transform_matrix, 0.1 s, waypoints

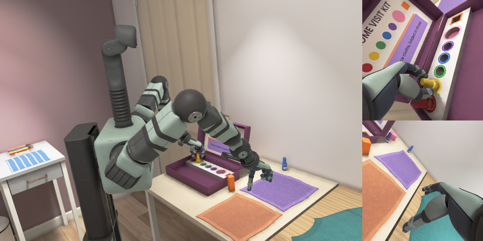R 521 -76 199, -1 0 -100, 86 51 -1, 81, tips 13 -11 103, 20 89 104, 5 90 105, -9 34 56. L 337 521 61, 2 0 -100, -99 -10 -2, 26, tips 12 -20 105, 20 -58 106, 5 -58 105, -9 -34 53. Base. Camera 256 -1077 798, 1 95 -30, 99 -4 -11
right matrix: -0.511 0.860 -0.007 0.521 0.860 0.511 -0.005 -0.076 -0.001 -0.008 -1.000 0.199; gripper: 0.081; thumb: 0.013 -0.011 0.103; index: 0.020 0.089 0.104; middle: 0.005 0.090 0.105; ring: -0.009 0.034 0.056
left matrix: 0.103 -0.995 0.016 0.337 -0.995 -0.104 -0.002 0.521 0.004 -0.016 -1.000 0.061; gripper: 0.026; thumb: 0.012 -0.020 0.105; index: 0.020 -0.058 0.106; middle: 0.005 -0.058 0.105; ring: -0.009 -0.034 0.053
base: 0.000 0.000 0.000

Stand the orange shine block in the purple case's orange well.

right matrix: -0.511 0.860 -0.007 0.521 0.860 0.511 -0.004 -0.076 0.000 -0.008 -1.000 0.199; thumb: 0.013 -0.010 0.103
left matrix: 0.103 -0.995 0.015 0.336 -0.995 -0.104 -0.007 0.522 0.009 -0.014 -1.000 0.069; ring: -0.009 -0.034 0.056
